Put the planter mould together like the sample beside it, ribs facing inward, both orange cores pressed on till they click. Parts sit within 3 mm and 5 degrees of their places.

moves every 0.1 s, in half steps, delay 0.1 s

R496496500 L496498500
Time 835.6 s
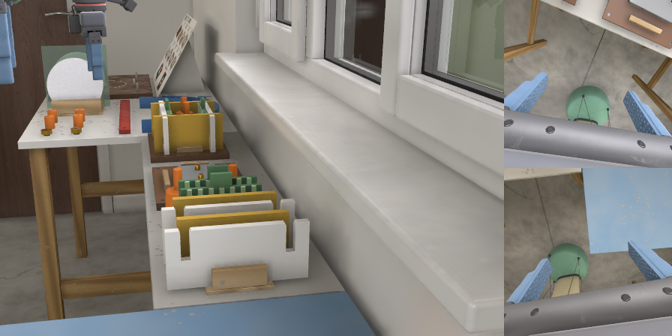C518 R430527425500600500533500406110e352451327 L417552576500600500533500406110e316511650

B502500499
L498496502 B506498497
R498498502 B512496494
B518495491
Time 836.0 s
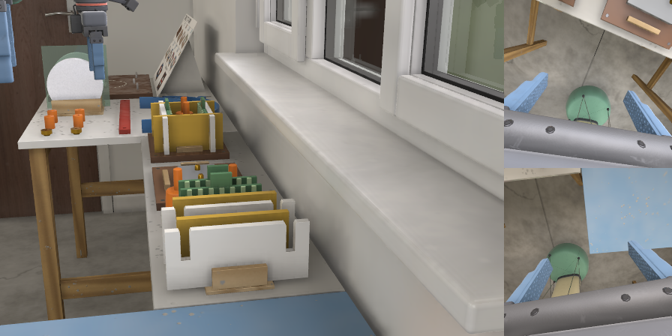C518 R431527424500600500532500405110e352451327 L419552575500600500532500405110e317511650

B523494489
B528492486
B532490484
L496496498 B534490483
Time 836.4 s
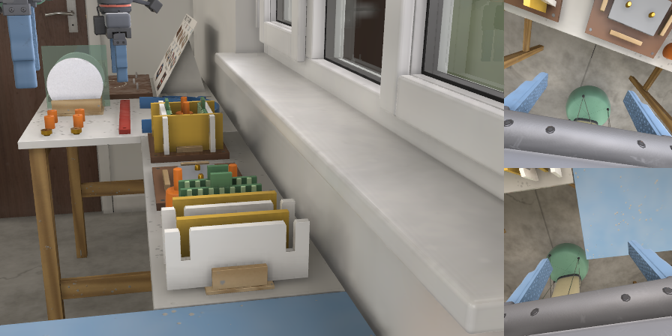C518 R440527419500600500529500404110e357451325 L433552570500600500529500404110e332512648

B535490483
B536490482
B536489482
B534490483
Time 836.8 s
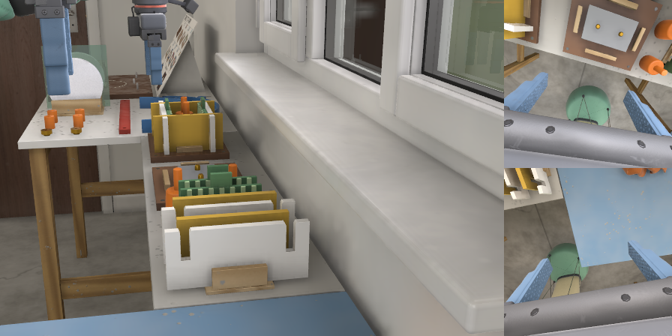C518 R452527410500600500524500403110e364451320 L453552561500600500524500403110e355511645

B530491485
B526493487
B521494490
B515496492
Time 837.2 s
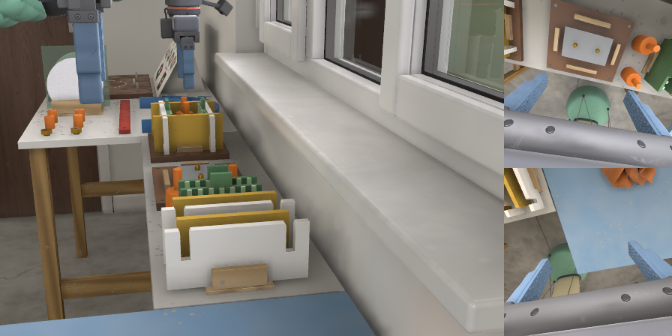C518 R462527402500600500520500402110e370451316 L469552553500600500520500402110e376511641

B509497495
hold
hold
hold
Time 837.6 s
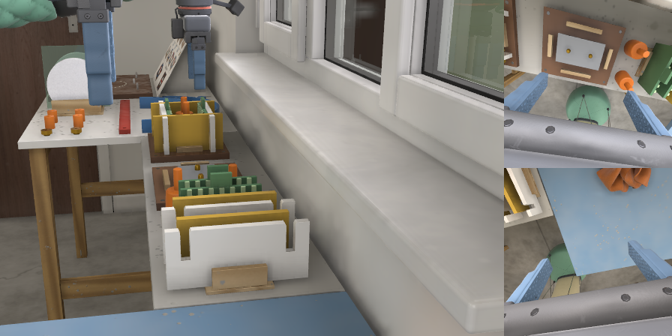C518 R465527400500600500519500402110e372451314 L473552551500600500519500402110e383511639

hold
hold
hold
hold
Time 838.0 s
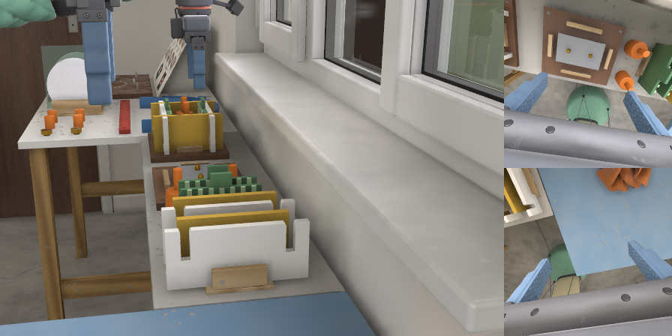C518 R465527400500600500519500402110e373451314 L473552551500600500519500402110e383511639

hold
L499500490500500500460
L504504474500500500460
L512510447500500500460
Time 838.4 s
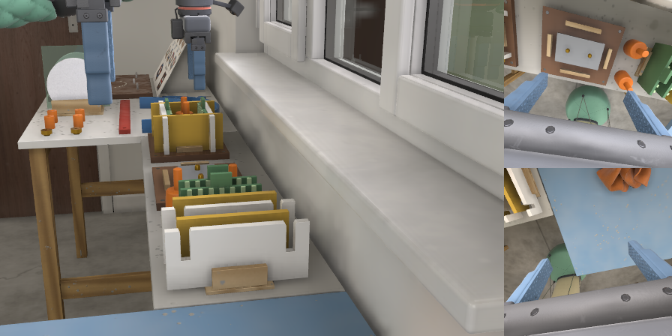C518 R464527400500600500519500402110e373451314 L473552549500600500519500402110e384511638

L516514424500500500460
L520518406500500500460
L521520396500500498466e572508430
L523520390e574502422
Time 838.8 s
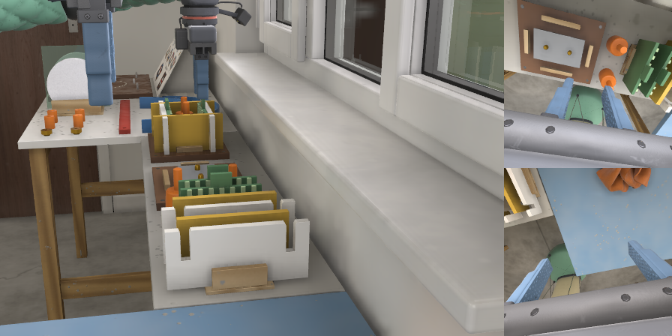C518 R465527400500600500519500402110e373451314 L477556533499600500519501402032e393512630

R496496502 L523518392
L523520392
L523520392
L523520392
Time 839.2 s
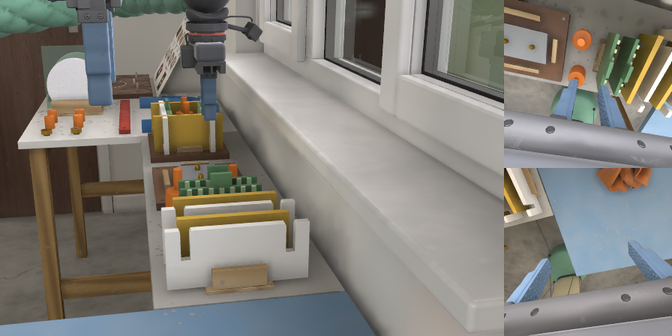C518 R465527400500600500519500402110e373451315 L482561510500600501519501402030e407513614

L525520390
L523522390
L523522394e550512406
L520522404
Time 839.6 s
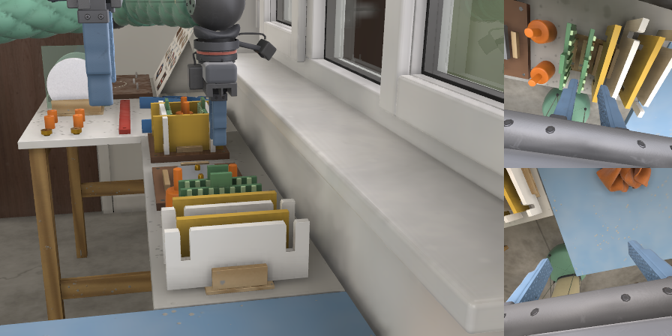C518 R465527400500600500519500402110e373451315 L488565487500600501519501402030e419515596

L517520420
L511520445
L505516467
L501506490
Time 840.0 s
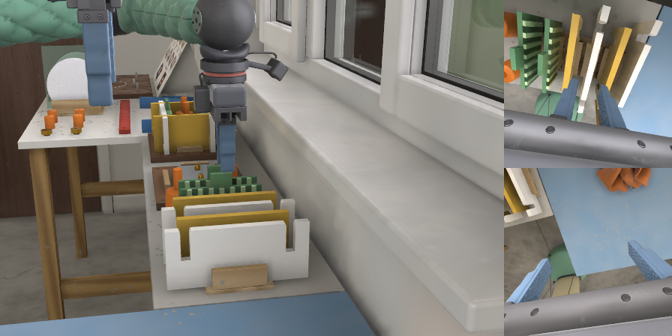C518 R465527400500600500519500402110e373450315 L491570472500600501519501402030e426516581

hold
hold
hold
hold
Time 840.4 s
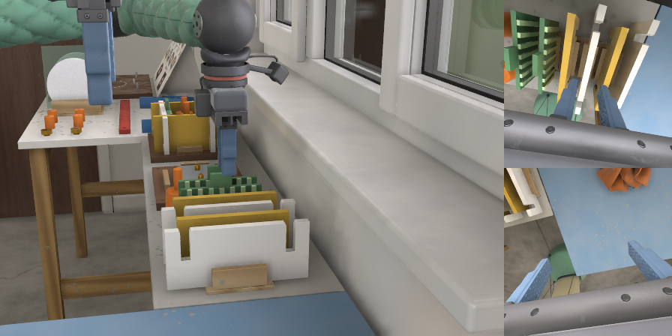C518 R465527400500600500519500402110e373450315 L491571471500600500519500402030e426517580

hold
L496496502
hold
hold
L496496502
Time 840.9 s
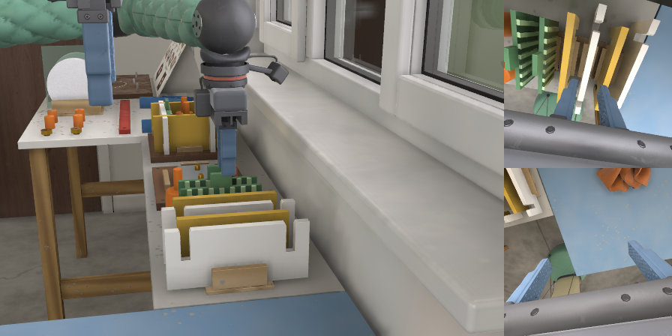C518 R465527400500600500519500402110e373450315 L491571471500600500519500402030e426517580

hold
hold
L498504502
L498516502
L500532504
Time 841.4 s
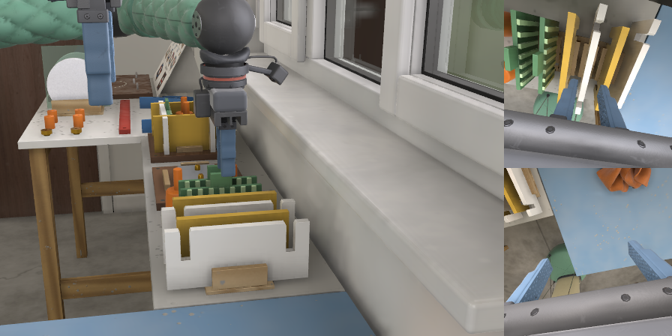C518 R465527400500600500519500402110e373450315 L491572471500600500519500402030e426517580

L500546504
L500552504498500500500
L500550504
L498546504
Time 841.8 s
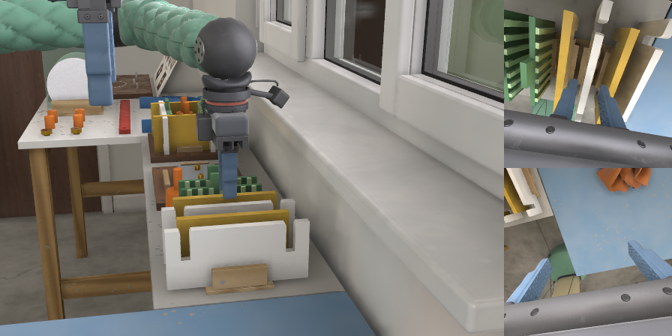C518 R465527400500600500519500402110e373450315 L492581472500600500519500402030e426522581

L498538502
L498528500
L498520500
L496510502
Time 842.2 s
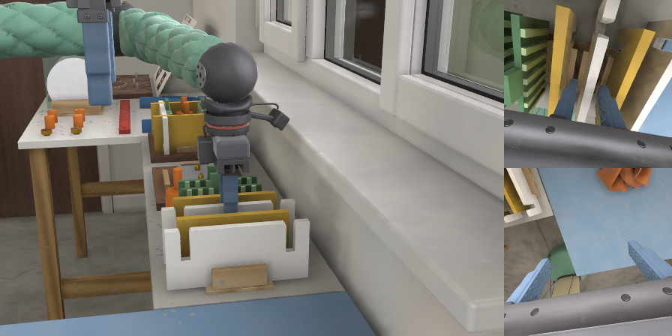C518 R465527400500600500519500402110e373450315 L492590472500600500519500402030e426527581

hold
L498496502
L498496500500500500470
L498496500
hold
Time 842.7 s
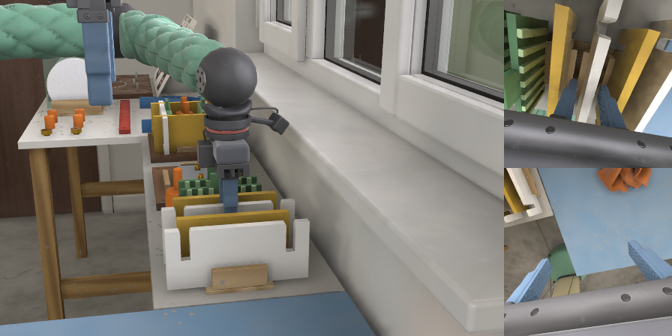C518 R465527400500600500519500402110e373450315 L492591472500600500519500402030e426528581

hold
hold
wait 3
L498484502
L498468502
